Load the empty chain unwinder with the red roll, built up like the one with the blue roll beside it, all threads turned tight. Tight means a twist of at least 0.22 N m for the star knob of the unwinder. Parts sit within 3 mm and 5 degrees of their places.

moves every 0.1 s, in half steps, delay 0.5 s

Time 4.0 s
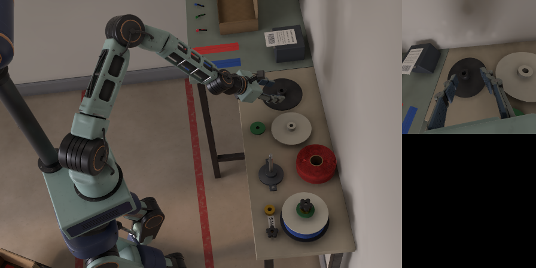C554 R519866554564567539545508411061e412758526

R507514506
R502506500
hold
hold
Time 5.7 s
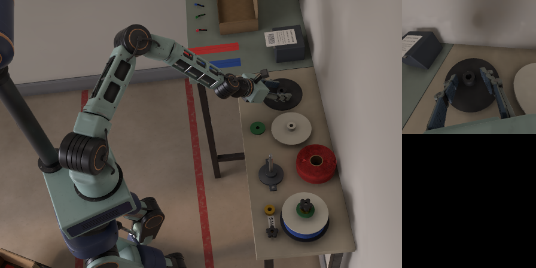C554 R525878562565564541553500415061e414774532

R500500500500500500463
hold
hold
hold
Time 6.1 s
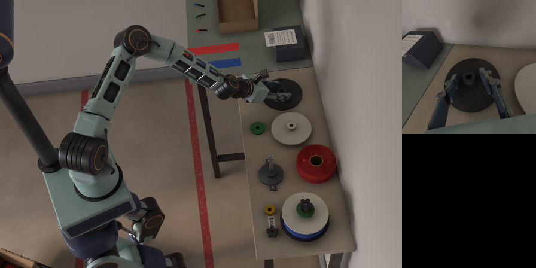C554 R525878562565563542554500416050e414775533

R498488498
R495472493
R490450480500502500500
R487434465500504500500
R485430444500506500500
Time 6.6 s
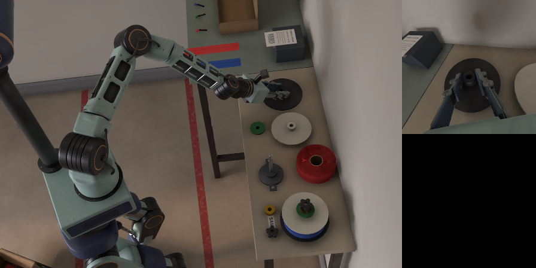C554 R525878562565563541554500416035e414775533

R486434428500506500500
R486440418500508500500
R485448413500510502500
R484454409500510500500
